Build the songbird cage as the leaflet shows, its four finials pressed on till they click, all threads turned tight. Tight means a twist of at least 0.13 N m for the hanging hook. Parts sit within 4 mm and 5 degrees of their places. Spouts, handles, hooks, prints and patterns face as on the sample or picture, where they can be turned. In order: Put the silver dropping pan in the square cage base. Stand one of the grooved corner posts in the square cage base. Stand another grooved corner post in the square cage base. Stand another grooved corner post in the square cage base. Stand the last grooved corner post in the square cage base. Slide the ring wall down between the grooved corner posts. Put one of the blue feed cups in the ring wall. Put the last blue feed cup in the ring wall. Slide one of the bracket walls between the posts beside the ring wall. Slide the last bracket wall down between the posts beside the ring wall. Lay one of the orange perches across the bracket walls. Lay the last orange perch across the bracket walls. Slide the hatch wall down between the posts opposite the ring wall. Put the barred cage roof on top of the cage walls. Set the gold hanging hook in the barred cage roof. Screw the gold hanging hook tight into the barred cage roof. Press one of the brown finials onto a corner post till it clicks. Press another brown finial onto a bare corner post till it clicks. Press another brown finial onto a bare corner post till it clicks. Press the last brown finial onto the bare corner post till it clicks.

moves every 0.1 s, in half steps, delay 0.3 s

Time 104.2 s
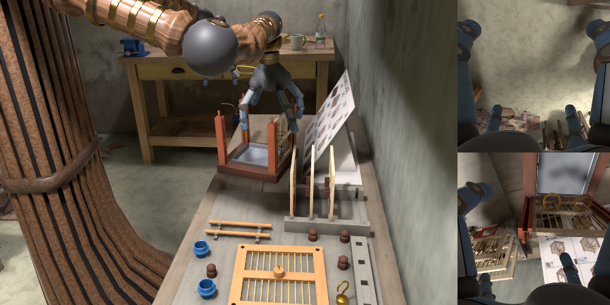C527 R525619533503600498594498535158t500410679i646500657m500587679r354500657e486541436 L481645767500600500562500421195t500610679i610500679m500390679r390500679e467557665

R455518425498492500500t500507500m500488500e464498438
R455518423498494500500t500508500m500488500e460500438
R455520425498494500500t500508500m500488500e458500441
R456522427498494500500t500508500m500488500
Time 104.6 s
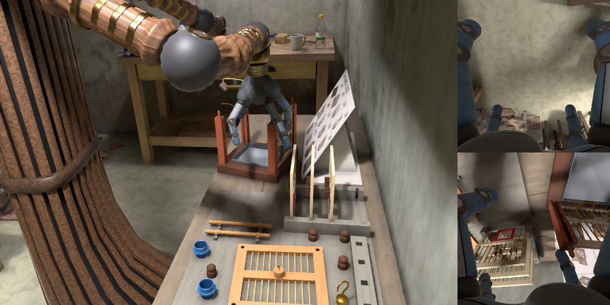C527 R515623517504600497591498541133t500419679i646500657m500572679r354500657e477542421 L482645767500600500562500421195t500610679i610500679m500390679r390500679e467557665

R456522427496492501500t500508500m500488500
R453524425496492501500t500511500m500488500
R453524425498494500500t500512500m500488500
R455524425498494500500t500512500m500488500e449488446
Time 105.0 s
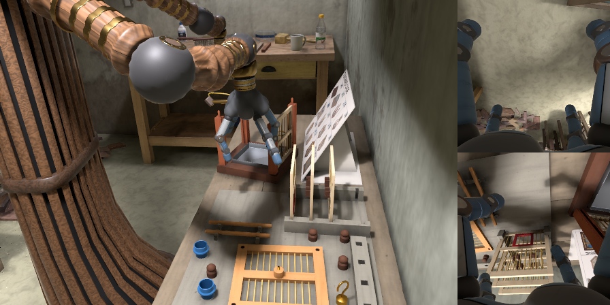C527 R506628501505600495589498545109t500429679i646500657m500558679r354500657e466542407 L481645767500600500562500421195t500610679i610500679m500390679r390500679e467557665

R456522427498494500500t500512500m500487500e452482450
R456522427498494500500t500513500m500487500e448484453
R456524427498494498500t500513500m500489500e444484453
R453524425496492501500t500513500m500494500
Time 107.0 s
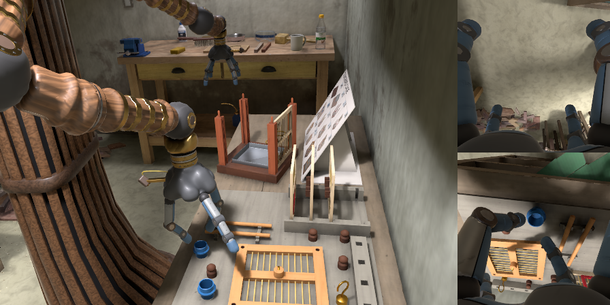C527 R472651444507599491579500562044t500468679i645500658m500532679r354500657e419530373 L481645767500600500562500421195t500610679i610500679m500390679r390500679e467557665

R498544500
R498536498
R498518498
hold
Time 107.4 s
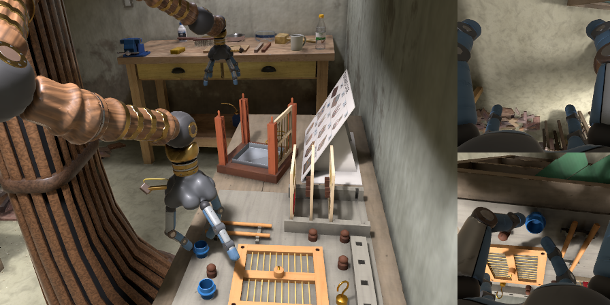C527 R472658445507599491579500562044t500468679i645500658m500532679r354500657e419535375 L482645767500600500562500421195t500610679i610500679m500390679r390500679e467557665

hold
Rt500504500m500495500
Rt500510500m500490500
Rt500502499m500496498r501500501
Rt500501500m500498500r499500500
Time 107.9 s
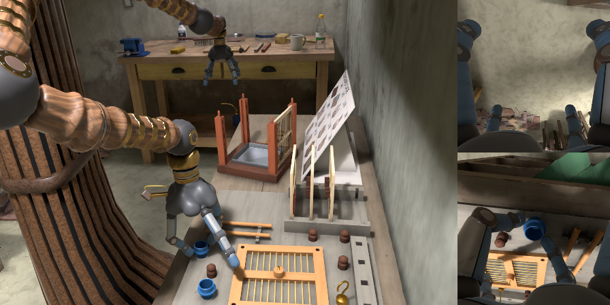C527 R472661445507599491579500562039t500471679i645500658m500530679r354500657e419537376 L481645767500600500562500421195t500610679i610500679m500390679r390500679e467557665

Rt500504500m500496500
Rt500503499i499500500m500496499r501500501
Rt500501500i500500499m500499500r501500501
Rt500502499i500501500m500496498r501500501
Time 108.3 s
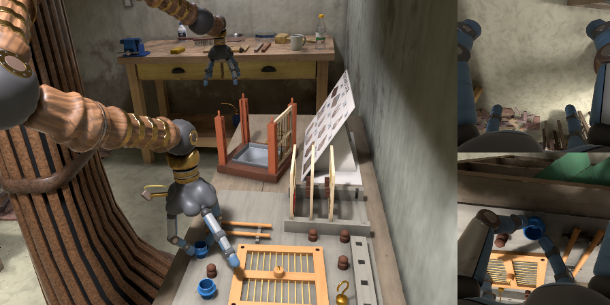C527 R472661445507599491579500562031t500474679i645500658m500525679r353500657e419537376 L481645767500600500562500421195t500610679i610500679m500390679r390500679e467557665

Rt500506498i498500502m500492497r505500504
Rt500509496i494500505m500488494r507500506
Ri492500506r508500506
Ri492500506m500488494r508500506
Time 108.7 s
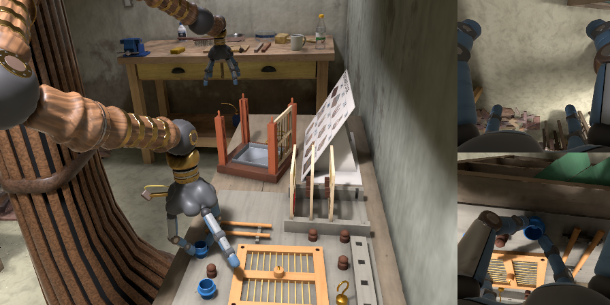C527 R472661445507599491579500562028t500476679i645500658m500524679r356500659e419537376 L481645767500600500562500421195t500610679i610500679m500390679r390500679e467557665

Ri492500506r508500506
Ri492500505r508500505
R498490500i492500505r508500505
R501470504i492500505r508500505
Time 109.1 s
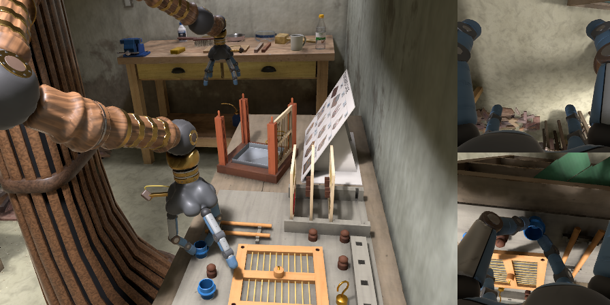C527 R472661445507599491579500562026t500477678i635500666m500523678r365500667e419537376 L481645767500600500562500421195t500610679i610500679m500390679r390500679e467557665

R507452515500498500500i493500504r508500505
R522442541500494500500i493500504m500489495r509500505
R533442565500492500500i493500504r506500503e569490520
R539446578500490500500e585496531
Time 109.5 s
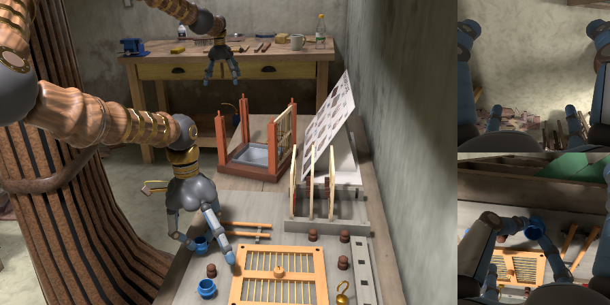C527 R473655446507599491578500562026t500477678i626500672m500523678r375500673e420534375 L481645767500600500562500421195t500610679i610500679m500390679r390500679e467557665

R542450584500488500500i494500503r503500501
R543450586500488500500
R542450584500490500500r503500501
R542450584500490500500
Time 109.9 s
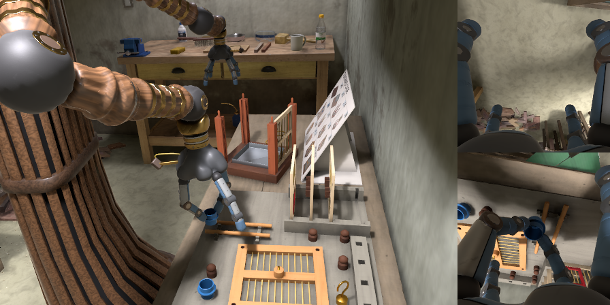C527 R482641465508599491573500569026t500477678i618500676m500523678r383500676e436533381 L482645767500600500562500421195t500610679i610500679m500390679r390500679e467557665

R542450584500490500500
R542450584502488500500e582490560
R542450584502488500500
R544450581500490498500
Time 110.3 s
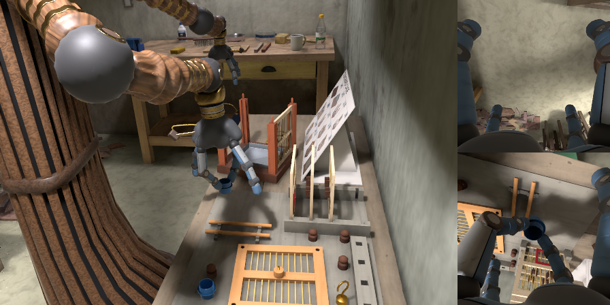C527 R492631484508599491567501574026t500477678i616500677m500523678r385500677e454534392 L482645767500600500562500421195t500610679i610500679m500390679r390500679e467557665

R542452582500490498500
R542450584502488500500e568482571
R542450584502488500500e565480573
R542450582500490498500e561480576
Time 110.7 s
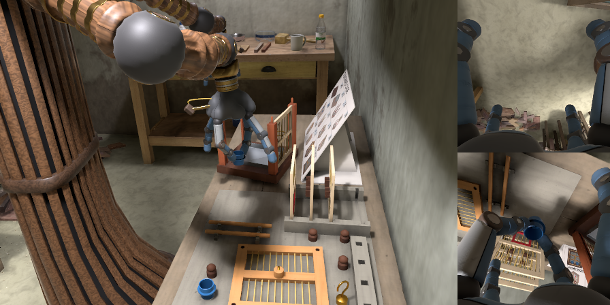C527 R502620502509599492561501579026t500477678i616500677m500523678r385500677e471531406 L482645767500600500562500421195t500610679i610500679m500390679r390500679e467557665

R542450582502490498500e555480577
R544448583502488500500e551478578
R542454584502488500500e548478581
R543464586502488500500e545480587
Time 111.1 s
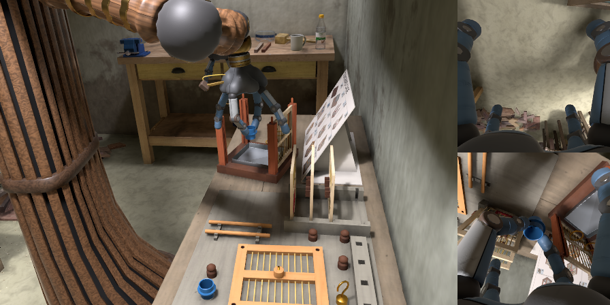C527 R511610519510599493555501583026t500477678i616500677m500523678r385500677e484526422 L482645767500600500562500421195t500610679i610500679m500390679r390500679e467557665

R545478589500488498500e539488590
R548496591502488498500e535496597
R546512593502488498500e529502600
R548518591502488498500e523506601
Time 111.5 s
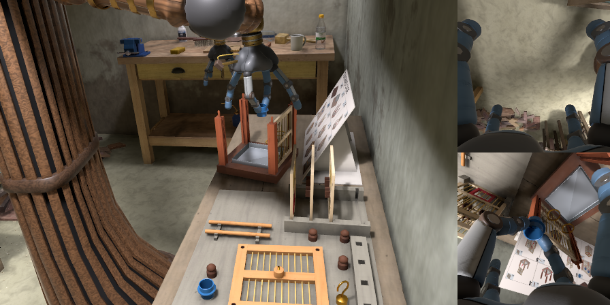C527 R522602541510599494546501589026t500477678i616500677m500523678r385500677e494522441 L482645767500600500562500421195t500610679i610500679m500390679r390500679e467557665

R542528584502488498500
R533552567502490498500
R523574545502494498500
R512588518e491546536
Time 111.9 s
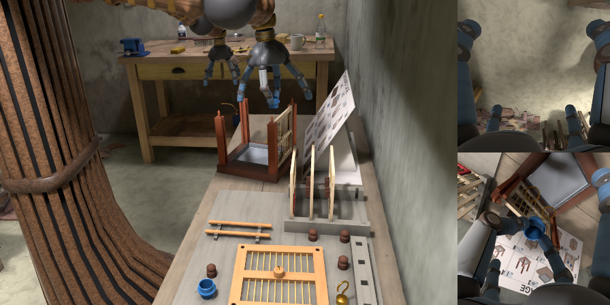C527 R533608561510599495538501592026t500477678i616500677m500523678r385500677e499523462 L482645767500600500562500421195t500610679i610500679m500390679r390500679e467557664

R502584500e490540520
R497564494e489534508
R497542494e493524507
hold
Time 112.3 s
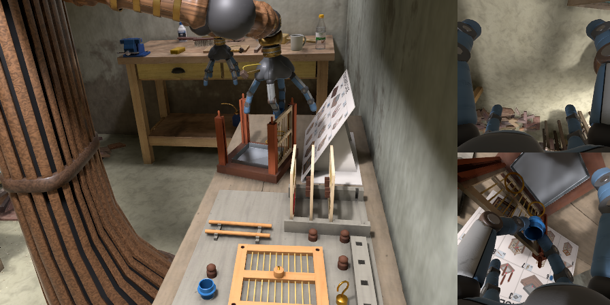C527 R535624565510599495537501593026t500477678i616500677m500523678r385500677e498531471 L482645767500600500562500421195t500610679i610500679m500390679r390500679e467557664

R497502496
R497498496
hold
R498500498
